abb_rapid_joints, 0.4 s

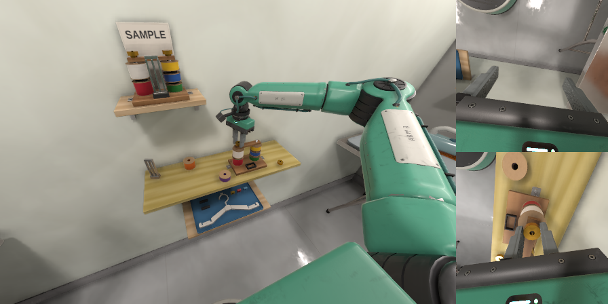R joints 112 45 -110 94 -75 84 -69, 624 -271 131, 0 1 -100, 92 40 0, 27. L joints 1 87 23 130 103 -110 41, 365 437 175, 0 0 -100, 0 100 0, 110. Torso joints 587. Base. Head -21 38. Camera 135 -30 511, 73 -29 -62, -36 -93 0
T_ROB_R: MoveAbsJ [111.8,45.4,-110.2,93.8,-74.8,84.2,-68.6], vmax, fine, tool0;
T_ROB_R: g_MoveTo 27.0;
T_ROB_L: MoveAbsJ [0.7,86.9,22.8,129.5,103.0,-110.0,41.2], vmax, fine, tool0;
T_ROB_L: g_MoveTo 110.0;
Set_torso [587.5];
Set_base [0.0,0.0,0.0];
Set_head [-21.3,38.3];

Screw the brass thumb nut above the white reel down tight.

T_ROB_R: MoveAbsJ [114.6,44.7,-114.4,93.8,-72.8,82.1,-20.2], vmax, fine, tool0;
T_ROB_R: g_MoveTo 21.1;
T_ROB_L: MoveAbsJ [0.8,87.1,22.8,129.5,103.2,-109.9,41.3], vmax, fine, tool0;
Set_torso [586.3];
Set_base [0.0,0.1,0.0];
Set_head [-21.2,38.2];
